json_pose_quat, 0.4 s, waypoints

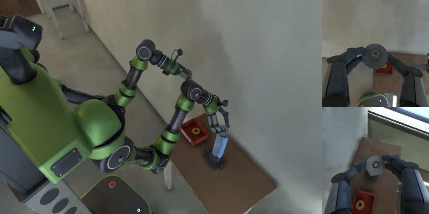R 540 -394 997, -12 -70 -70, -99 1 16, 37, tips 0 -28 146, 12 23 146, -12 29 147. L 621 -116 1108, 69 -22 -69, -31 -95 0, 47, tips 0 32 144, 12 -31 146, -12 -33 146. Camera -57 -580 1797, 48 45 -75, 65 -76 -4
{"right": {"position": [0.540, -0.394, 0.997], "rotation": [0.322, 0.671, -0.634, 0.212], "gripper": 0.037, "thumb": [0.000, -0.028, 0.146], "index": [0.012, 0.023, 0.146], "middle": [-0.012, 0.029, 0.147]}, "left": {"position": [0.621, -0.116, 1.108], "rotation": [0.062, 0.909, -0.144, 0.387], "gripper": 0.047, "thumb": [0.000, 0.032, 0.144], "index": [0.012, -0.031, 0.146], "middle": [-0.012, -0.033, 0.146]}}

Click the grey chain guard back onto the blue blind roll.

{"right": {"position": [0.539, -0.394, 0.988], "rotation": [0.322, 0.671, -0.634, 0.211], "gripper": 0.021, "thumb": [0.000, -0.021, 0.144], "index": [0.012, 0.021, 0.145], "middle": [-0.012, 0.022, 0.145]}, "left": {"position": [0.621, -0.117, 1.109], "gripper": 0.032, "thumb": [0.000, -0.001, 0.133], "index": [0.012, -0.003, 0.136], "middle": [-0.012, -0.003, 0.137]}}
